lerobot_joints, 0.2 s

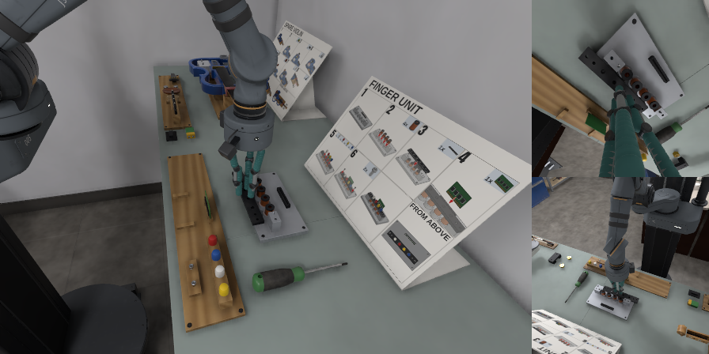R joints 39 -45 44 107 -9 34 -93, 548 -61 47, 0 -1 -100, 100 3 0, 18. Torso joints 820. Base. Camera 405 -547 493, 29 73 -62, 95 -30 8
{"j1.pos": 39.1, "j2.pos": -45.4, "j3.pos": 44.0, "j4.pos": 107.1, "j5.pos": -9.3, "j6.pos": 33.6, "j7.pos": -93.5, "grip.pos": 14, "t1.pos": 819.8, "forward.pos": 0.0, "left.pos": 0.0, "turn_left.pos": 0.0}

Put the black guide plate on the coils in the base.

{"j1.pos": 39.1, "j2.pos": -45.4, "j3.pos": 44.5, "j4.pos": 107.0, "j5.pos": -9.1, "j6.pos": 33.1, "j7.pos": -93.3, "grip.pos": 14, "t1.pos": 819.8, "forward.pos": 0.0, "left.pos": -0.2, "turn_left.pos": 0.0}
